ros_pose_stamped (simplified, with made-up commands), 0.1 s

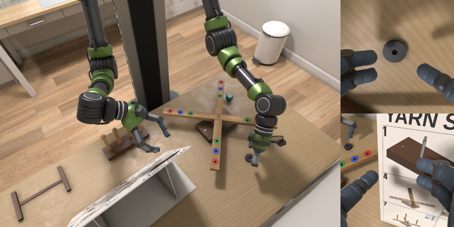R 663 -139 232, 64 51 -57, 62 -79 0, 47, tips 0 -33 146, 12 31 146, -12 32 147. L 739 203 44, 0 0 -100, 82 -58 0, 43, tips 0 31 129, 12 -30 131, -12 -30 131. Base. Camera 1039 -211 874, -58 17 -80, 33 94 -4
right_pose: {position: {x: 0.6627, y: -0.1392, z: 0.2317}, orientation: {x: -0.839, y: -0.288, z: -0.435, w: 0.152}}
right_gripper: {position: 0.0468}
right_thumb: {thumb_x: 0.0000, thumb_y: -0.0325, thumb_z: 0.1456}
right_index: {index_x: 0.0115, index_y: 0.0312, index_z: 0.1465}
right_middle: {middle_x: -0.0115, middle_y: 0.0315, middle_z: 0.1465}
left_pose: {position: {x: 0.7393, y: 0.2035, z: 0.0435}, orientation: {x: -0.888, y: -0.459, z: -0.001, w: 0.002}}
left_gripper: {position: 0.0434}
left_thumb: {thumb_x: 0.0000, thumb_y: 0.0308, thumb_z: 0.1292}
left_index: {index_x: 0.0115, index_y: -0.0298, index_z: 0.1307}
left_middle: {middle_x: -0.0115, middle_y: -0.0298, middle_z: 0.1307}
base: {forward: 0.0000, left: 0.0000, turn_left: 0.000}

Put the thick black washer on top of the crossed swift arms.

right_gripper: {position: 0.0470}
right_thumb: {thumb_x: 0.0000, thumb_y: -0.0325, thumb_z: 0.1457}
right_index: {index_x: 0.0115, index_y: 0.0309, index_z: 0.1464}
right_middle: {middle_x: -0.0115, middle_y: 0.0316, middle_z: 0.1464}
left_pose: {position: {x: 0.7383, y: 0.2046, z: 0.0330}, orientation: {x: -0.888, y: -0.459, z: -0.001, w: 0.002}}
left_gripper: {position: 0.0439}
left_thumb: {thumb_x: 0.0000, thumb_y: 0.0311, thumb_z: 0.1296}
left_index: {index_x: 0.0115, index_y: -0.0301, index_z: 0.1308}
left_middle: {middle_x: -0.0115, middle_y: -0.0301, middle_z: 0.1308}
base: {forward: 0.0000, left: -0.0001, turn_left: 0.000}
